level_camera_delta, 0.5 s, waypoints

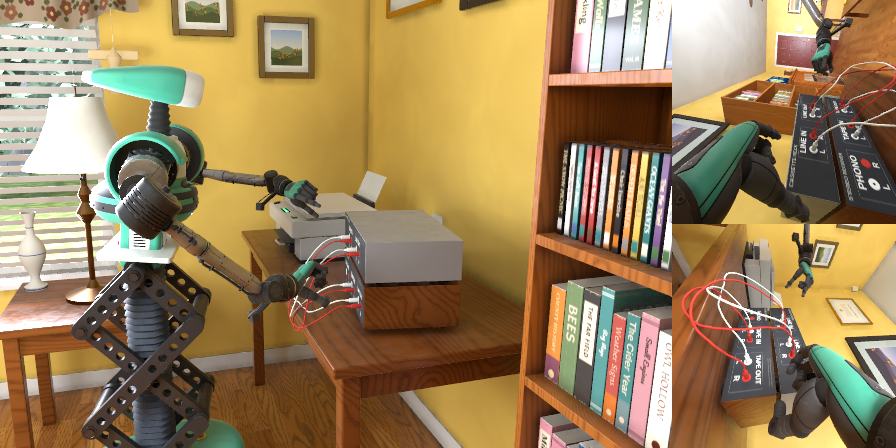R -16 488 1409, 83 45 32, -10 -45 89, 25, tips 16 19 106, 16 75 108, 7 43 74, -10 40 66, -21 39 59. L -61 363 1845, 80 56 -21, -9 46 88, 72, tips 15 12 123, 15 -106 123, 6 -43 74, -10 -40 66, -21 -39 59. Base. Camera 1380, 0 22 98, 100 0 0

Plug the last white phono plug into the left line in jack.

done
